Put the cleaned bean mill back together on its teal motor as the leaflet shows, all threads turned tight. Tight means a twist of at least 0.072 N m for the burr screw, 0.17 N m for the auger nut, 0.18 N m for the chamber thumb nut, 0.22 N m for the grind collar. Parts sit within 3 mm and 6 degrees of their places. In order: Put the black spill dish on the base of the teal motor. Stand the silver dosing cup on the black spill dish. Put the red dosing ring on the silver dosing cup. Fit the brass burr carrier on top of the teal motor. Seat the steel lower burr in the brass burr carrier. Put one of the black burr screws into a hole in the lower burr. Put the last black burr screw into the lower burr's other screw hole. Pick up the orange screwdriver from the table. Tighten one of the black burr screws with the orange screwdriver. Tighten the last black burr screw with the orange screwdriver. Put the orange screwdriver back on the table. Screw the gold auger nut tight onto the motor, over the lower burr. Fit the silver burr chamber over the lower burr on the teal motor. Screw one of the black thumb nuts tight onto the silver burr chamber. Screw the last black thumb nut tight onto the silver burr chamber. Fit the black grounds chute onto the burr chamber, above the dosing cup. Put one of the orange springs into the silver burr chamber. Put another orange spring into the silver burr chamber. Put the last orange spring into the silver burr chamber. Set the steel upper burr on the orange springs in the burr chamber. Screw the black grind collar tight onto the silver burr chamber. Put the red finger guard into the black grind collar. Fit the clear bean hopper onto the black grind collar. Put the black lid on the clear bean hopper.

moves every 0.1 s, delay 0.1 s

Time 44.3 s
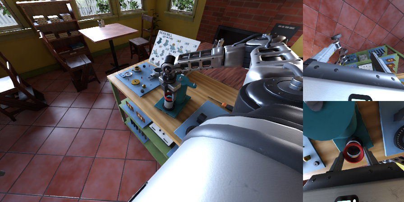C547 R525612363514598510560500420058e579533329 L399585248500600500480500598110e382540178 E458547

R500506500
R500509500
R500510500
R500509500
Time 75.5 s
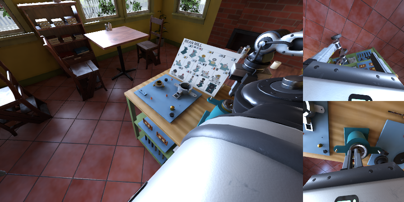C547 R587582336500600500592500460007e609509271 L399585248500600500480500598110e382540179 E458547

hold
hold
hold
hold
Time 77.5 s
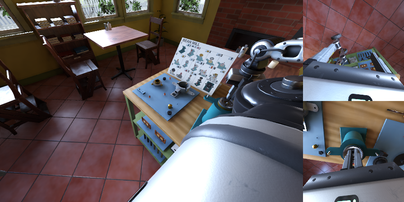C547 R588588336500600500592500460007e609510272 L399585248500600500480500598110e382540178 E458547

R499505500
R500505500
hold
R500501500
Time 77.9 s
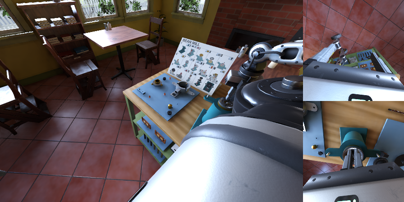C547 R588590336500600500592500460007e609510272 L399585248500600500480500598110e382540178 E458547

hold
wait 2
R500500500500500500510
R500500500500500500508
hold
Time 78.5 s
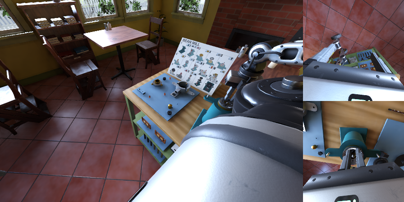C547 R588590336500600500592500460016e609510272 L399585248500600500480500598110e382540178 E458547

hold
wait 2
R500490500
R498481501
R486480507
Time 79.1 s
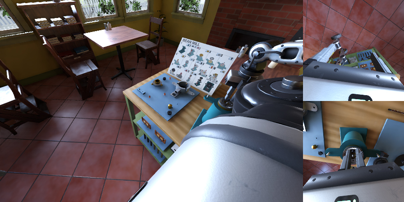C547 R588586337500600500592500460015e609509271 L399585248500600500480500598110e382540178 E458547

R471484515e499503520
R456493522e497507535
R447501527500500500506e492511549
R443506528e488515554
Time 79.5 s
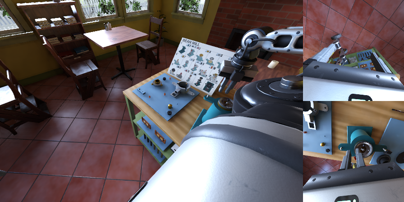C547 R570582346500600500592500460020e607512286 L399585248500600500480500598110e382540178 E458547

R443508528e482519556
R445515527e478522553
R448524526
R449529525
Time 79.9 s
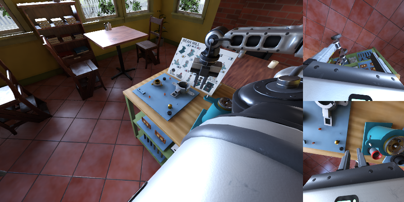C547 R549587356500600499592499460021e598521310 L399585248500600500480500598110e382540178 E458547

R450531525
R451532525
R451532525
R451532525
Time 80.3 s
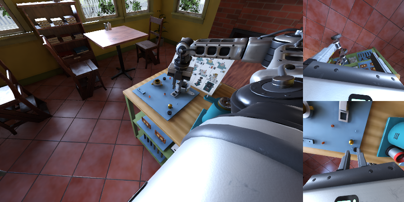C547 R527601367500600499592499460021e581534327 L399585248500600500480500598110e382540178 E458547

R451532525e451526525
R451532525e446522522
R453530525
R460526521
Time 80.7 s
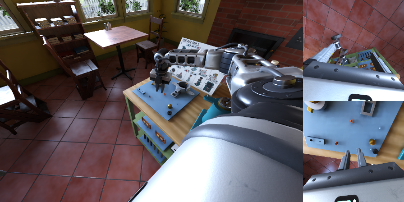C547 R505615377500600499592499460021e558545336 L399585248500600500480500598110e382540178 E458547

R469521517
R484512510
R496504504
hold
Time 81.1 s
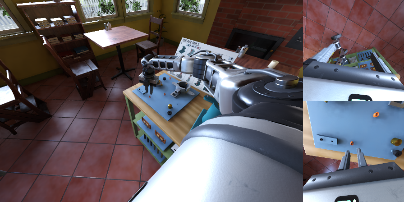C547 R494623383500600499592499460021e546549338 L399585248500600500480500598110e382540178 E458547

hold
hold
hold
R501500501
R500500502
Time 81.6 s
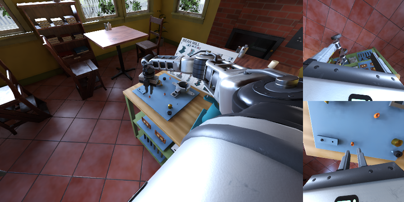C547 R494622383500600500592500460021e547549338 L399585248500600500480500598110e382540178 E458547

hold
hold
hold
B505500500
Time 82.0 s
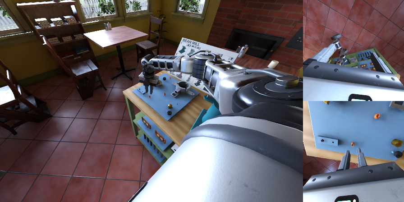C547 R494622384500600500592500460021e546549338 L399585248500600500480500598110e382540178 E458547

B517500500
B532500501
R499502501 B545500501
B550500501
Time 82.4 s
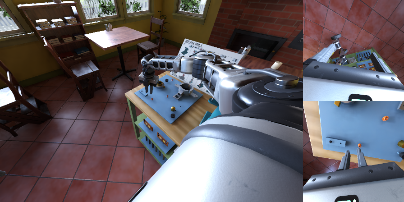C547 R494622384500600500592500460021e548549336 L399585248500600500480500598110e384540176 E458547

B546500500
B535500500
B518500500
hold
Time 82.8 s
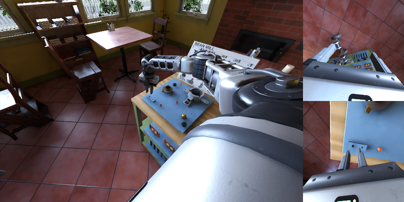C547 R494623383500600499592499460021e547549337 L399585248501600500480500598110e383540178 E458547

hold
hold
hold
hold
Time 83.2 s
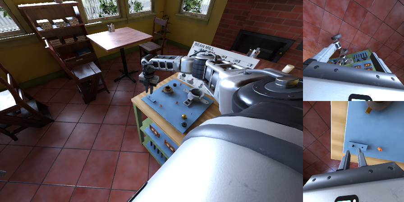C547 R494622383500600500592500460021e547549338 L399585248500600500480500598110e382540178 E458547

hold
R500502500
R500512501
R501522501
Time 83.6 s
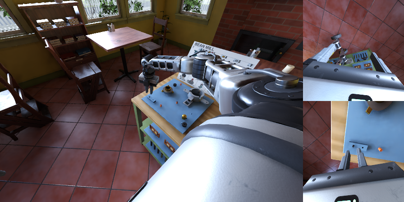C547 R494626384500600500592500460021e546550338 L399585248500600500480500598110e382540178 E458547

R501523501
R500519501
R500511500
R501503500500500500479
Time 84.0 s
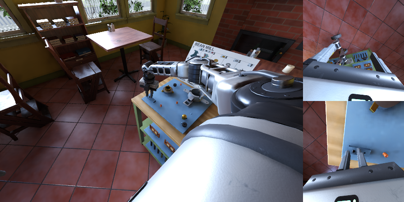C547 R494633384500600500592500460021e543553337 L399585248500600500480500598110e382540178 E458547

hold
R500500500
hold
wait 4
R500500499
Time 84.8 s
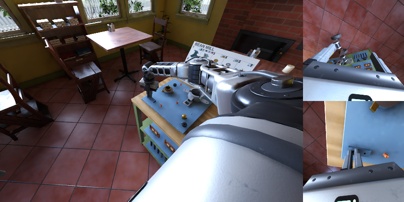C547 R494633384500600500592500460007e543553337 L399585248500600500480500598110e382540178 E458547

hold
hold
hold
R500489500
R501476500
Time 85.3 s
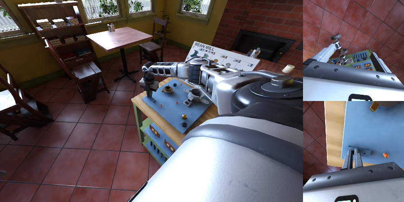C547 R494631384500600500592500460007e544553337 L399585248500600500480500598110e382540178 E458547

R505463498
R511455497
R517447496
R523443493
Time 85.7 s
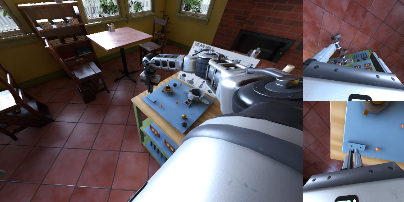C547 R499612383500600500592500460007e554544338 L399585248500600500480500598110e382540178 E458547

R531446491
R538453490
R548465487
R557476484
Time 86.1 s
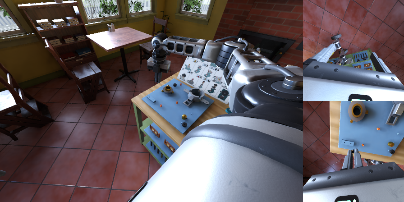C547 R515591378500600500592500460007e572535333 L399585248500600500480500598110e382540178 E458547

R560482483
R559483484
R550486486
R538490489
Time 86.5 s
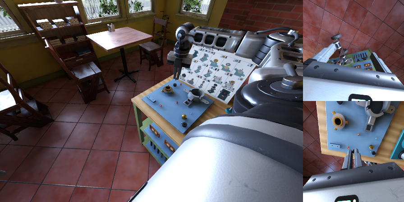C547 R540584371500600500592500460007e590527320 L399585248500600500480500598110e382540178 E458547

R521495494
hold
R500500500
hold
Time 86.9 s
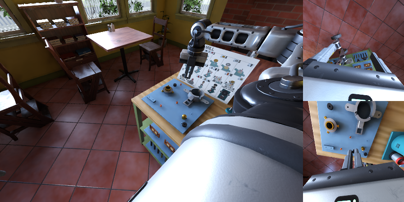C547 R545583369500600500592500460007e593525316 L399585248500600500480500598110e382540178 E458547

B499500500
B494500500
B484500500
B473500500
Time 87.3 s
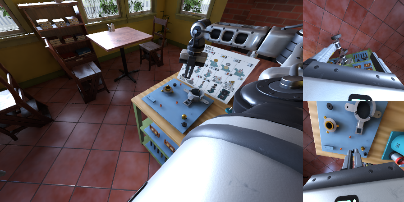C547 R545583369500600499592499460007e594525315 L399585248500600500480500598110e383540177 E458547

B463500500
B454500500
B446500500
B440500500
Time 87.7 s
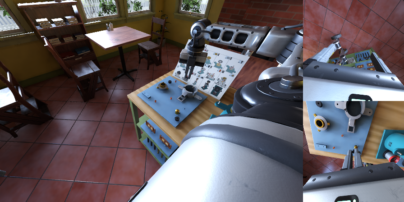C547 R545583369500600499592500460007e593525316 L399585248500600500480500598110e382540178 E458547

B436500500
B435500500
B435500500
B437500500
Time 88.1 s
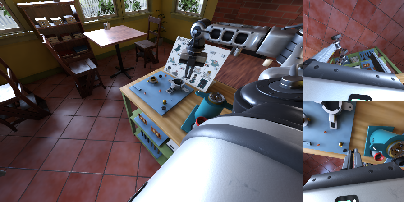C547 R545583369500600500592500460007e595525314 L399585248500600500480500598110e385540176 E458547

B441500500
B447500500
B454500500
B462500500
